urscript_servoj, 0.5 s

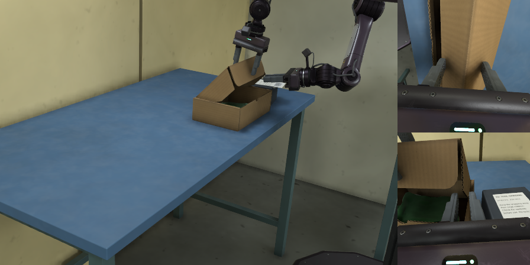R joints 31 29 -117 74 78 -28 56, 468 -124 123, 97 14 -18, 14 -99 2, 18. L joints 80 6 -109 72 -63 -13 66, 513 -9 175, 17 0 -99, 99 -1 17, 62. Torso joints 927. Base. Camera -130 1461 560, 45 -81 -37, -86 -50 5
servoj([0.5365, 0.5012, -2.0413, 1.2900, 1.3591, -0.4885, 0.9749]) # right
rq_move(213) # right
servoj([1.3888, 0.1039, -1.9071, 1.2618, -1.1081, -0.2249, 1.1547]) # left
rq_move(110) # left
set_torso([0.927])
set_base([0.000, 0.000, 0.0000])

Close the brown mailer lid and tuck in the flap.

servoj([0.6350, 0.7773, -2.0662, 1.5148, 1.1187, -0.3137, 0.7868]) # right
rq_move(185) # right
servoj([1.3352, 0.1344, -2.0025, 1.4294, -0.9611, -0.5493, 1.2564]) # left
rq_move(116) # left
